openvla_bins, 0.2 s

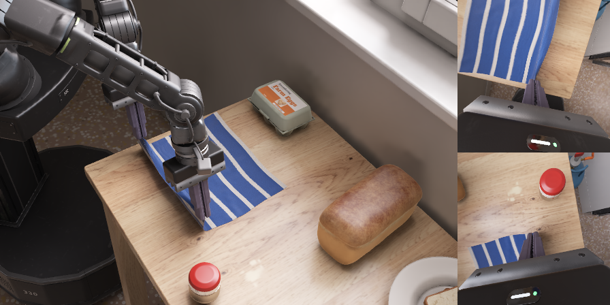R -54 122 1075, 10 80 59, -82 40 -40, 2. L -210 -49 1225, 6 78 62, -82 40 -41, 2. Camera 943, 4 -68 -73

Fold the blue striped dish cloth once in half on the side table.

153 99 122 118 132 124 6 153 100 122 128 128 128 5
